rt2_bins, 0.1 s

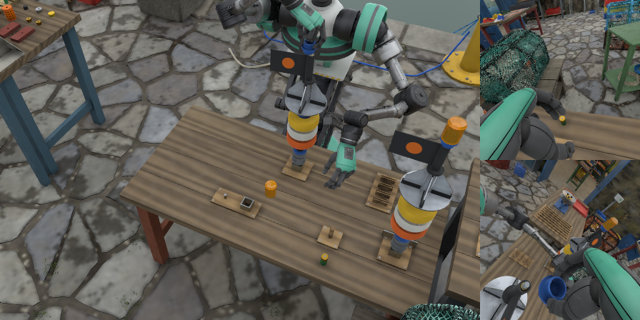R 404 79 678, 0 0 -100, 0 100 0, 30, tips 15 23 125, 24 68 125, 7 68 126, -10 43 56, -22 42 51. L 610 257 311, 23 -36 -90, -86 -51 -1, 44, tips 15 -18 125, 24 -76 126, 6 -77 126, -10 -40 66, -21 -39 59. Base. Camera 1598 433 1523, -58 -30 -76, -44 90 -2

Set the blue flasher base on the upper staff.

0 120 128 124 128 128 128 217 129 129 127 128 128 128 128 128 128 128 128 128 128 128 128 128 128 128 128 128 128 139 128 128 128 128 128 128 128 128 128 128 128 128 128 128 128 128 128 128
